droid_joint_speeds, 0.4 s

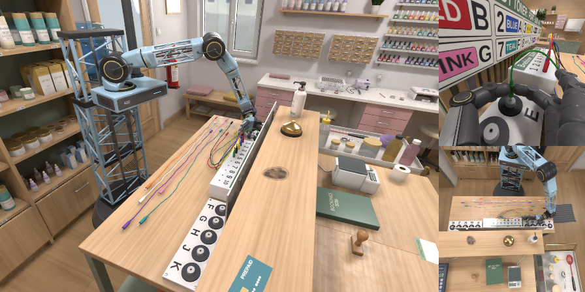R joints -40 72 9 82 -87 93 -116, 737 317 64, 62 -77 -13, -78 -63 0, 4, tips 0 -15 158, 30 95 176, 0 12 161, -30 95 176. Torso joints 590. Camera 1168 -727 682, -46 72 -52, 83 56 4

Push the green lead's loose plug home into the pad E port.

[-0.01, 0.02, 0.01, -0.03, 0.00, 0.01, 0.00, 1.00, 0.000, 0.000, 0.000, 0.000, 0.000, 0.000, 0.000, 0.000, 0.000, 0.000, 0.000, 0.000, 0.000]
